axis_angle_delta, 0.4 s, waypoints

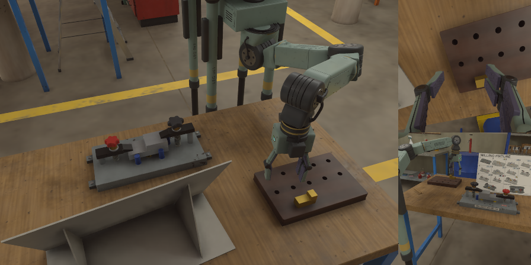R 753 -207 106, 0 0 -100, 30 95 0, 72. Base. Camera 1218 -601 731, -72 26 -65, 36 93 -2

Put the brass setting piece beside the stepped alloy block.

position: 5.4 3.8 -1.3; rotation: 0.01 -0.03 1.00 14.4
base: 0.0 0.0 0.0
